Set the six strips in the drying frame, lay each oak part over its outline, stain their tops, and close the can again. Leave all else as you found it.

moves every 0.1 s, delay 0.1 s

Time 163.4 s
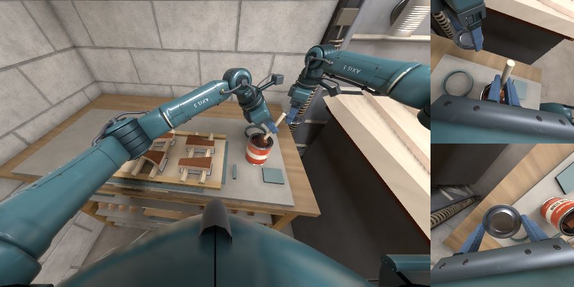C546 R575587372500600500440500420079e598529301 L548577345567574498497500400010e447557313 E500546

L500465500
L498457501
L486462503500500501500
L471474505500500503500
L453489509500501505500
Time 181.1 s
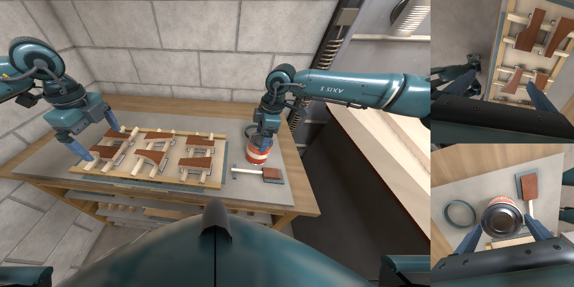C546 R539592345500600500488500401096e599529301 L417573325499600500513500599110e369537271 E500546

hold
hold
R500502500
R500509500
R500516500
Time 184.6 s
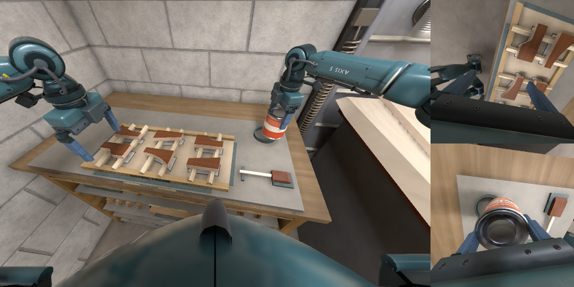C546 R557585365500600500517500401084e599528300 L417573325499600500513501599110e371537272 E500546

B508528566
B508529568
B507527565
B507524559
B506520550
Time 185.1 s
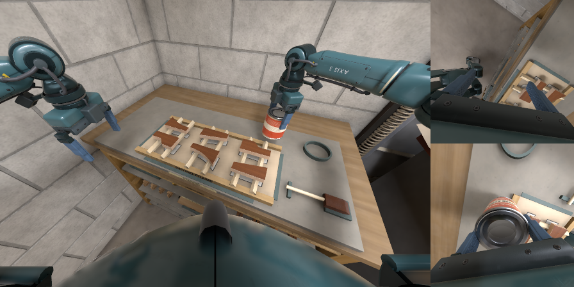C546 R557585365500600500517500401084e600528299 L417573325500600500513500599110e372537273 E500546

B504515536
B502508520
hold
hold
hold
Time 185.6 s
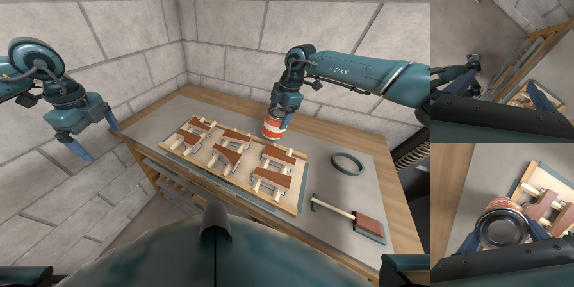C546 R557585365500600500517500401084e597528302 L417573325500600500513500599110e369537270 E500546

hold
hold
hold
hold
R501500504500505500500
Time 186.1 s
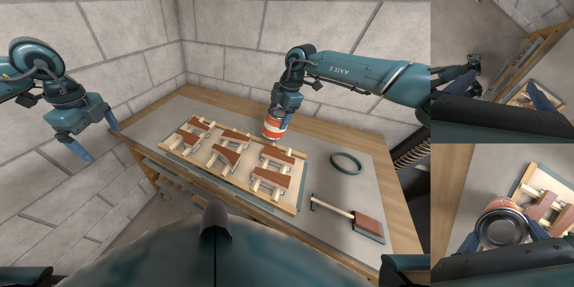C546 R557585365500600500517500401084e597528302 L417573325499600500513501599110e369537270 E500546

R502501509500511500500
R504503516500518500500
R505504522500524500500
R506506526500529500500
R506507526501530500500
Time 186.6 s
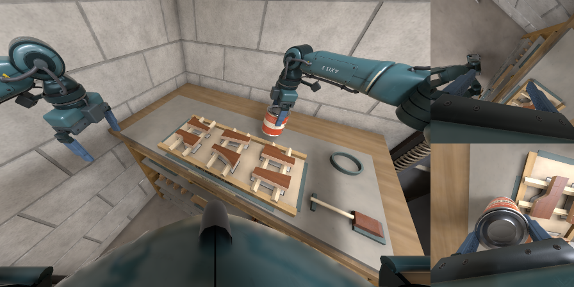C546 R559587374500600499485499401084e592530305 L417573325499600500513500599110e369537270 E500546

R505509523501526500500
R504512518500520500500
R502514511500512500500
R501513504
R501508501501501499500
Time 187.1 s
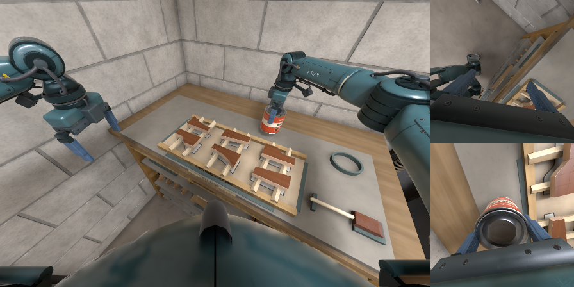C546 R561595383499600500450499414084e580534310 L417573325499600500513501599110e369537270 E500546

R500503500
R499500500500500500500
hold
R500498499
hold
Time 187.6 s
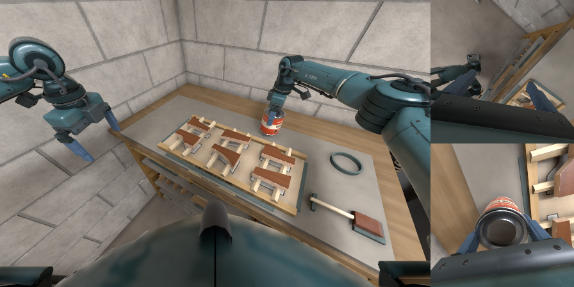C546 R561596383500600500449500414084e580535311 L417573325499600500513501599110e369537270 E500546

hold
hold
hold
hold
hold
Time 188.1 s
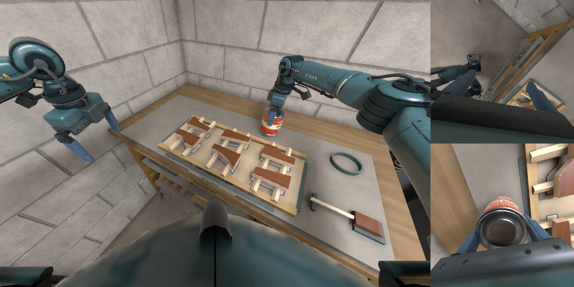C546 R561596383500600500449500414084e580535311 L417573325499600500513501599110e369537270 E500546

hold
R500504500
R500509500
R500511499
R500509499
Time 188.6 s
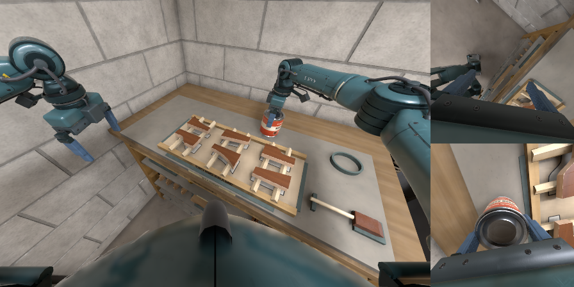C546 R561599383500600500449500414084e580537311 L417573325499600500513501599110e369537270 E500546

R500506500
R500504500500500500522
hold
hold
R501501500500500500500
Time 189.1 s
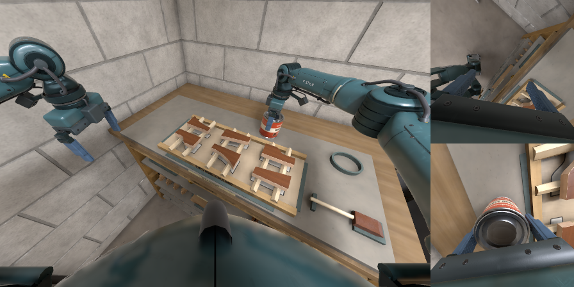C546 R561602383500600500449500414099e580538311 L417573325499600500513501599110e369537270 E500546

R500500500
hold
R500498500
R500490500
R500479500
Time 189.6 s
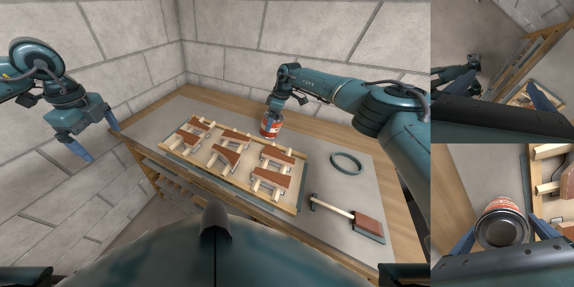C546 R561601383500600500449500414106e580538311 L417573325499600500513501599110e369537270 E500546

R500468500
R500461500
R500462498
R499468494500500500504
R495477481
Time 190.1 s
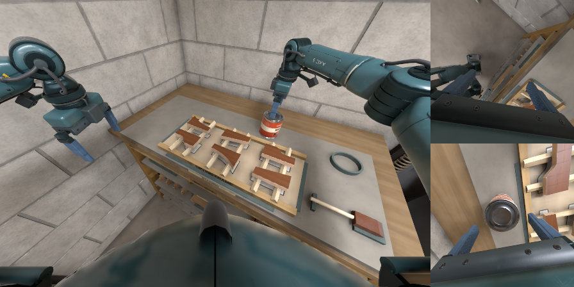C546 R561583383500600500449500414106e581530310 L417573325499600500513500599110e369537271 E500546

R491483465
R488488452
R486491446e536489476
R485493442
R484493439
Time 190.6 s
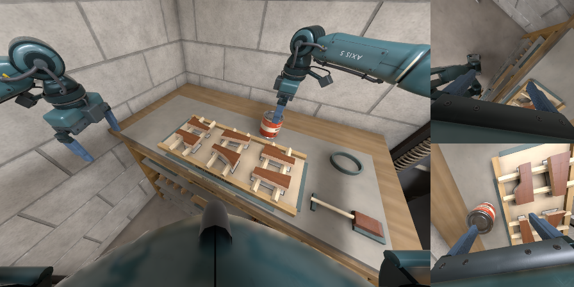C546 R555575360500600501450501414110e598523300 L417573325500600499513501599110e369537270 E500546

R485493441
R486494446
R489496457
R492497471
R495498485
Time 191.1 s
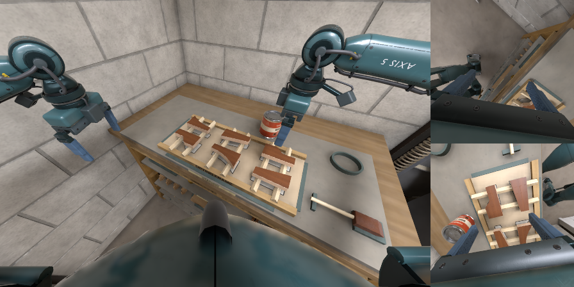C546 R548571333500600501450501414110e609521290 L417573325500600500513500599110e369537271 E500546

hold
hold
R500501501499500500500
hold
R500500500
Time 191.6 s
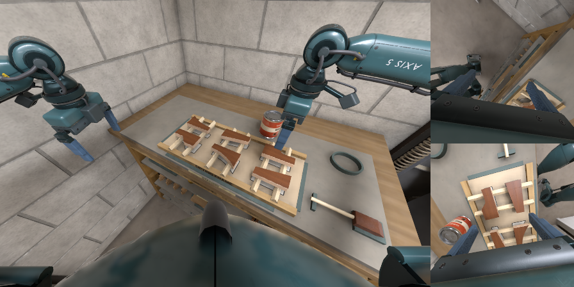C546 R547571330500600500449500414110e610521289 L417573325499600500513500599110e369537271 E500546

hold
hold
hold
hold
hold
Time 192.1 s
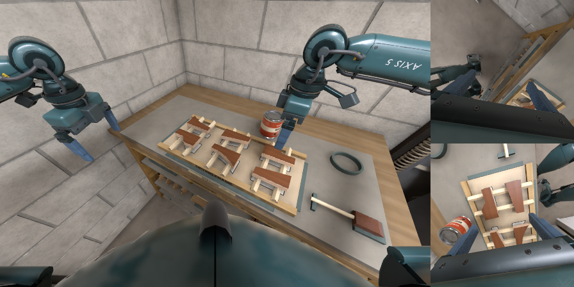C546 R547571330500600500449500414110e610521289 L417573325499600500513500599110e369537271 E500546

hold
hold
hold
hold
hold
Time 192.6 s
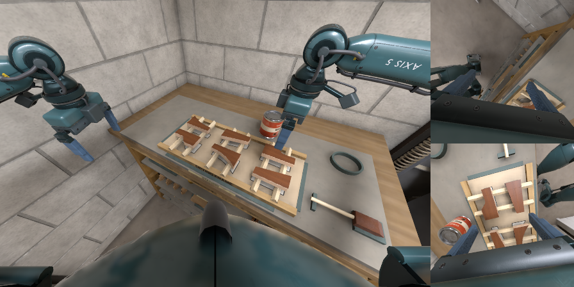C546 R547571330500600500449500414110e610521289 L417573325499600500513500599110e369537271 E500546

done
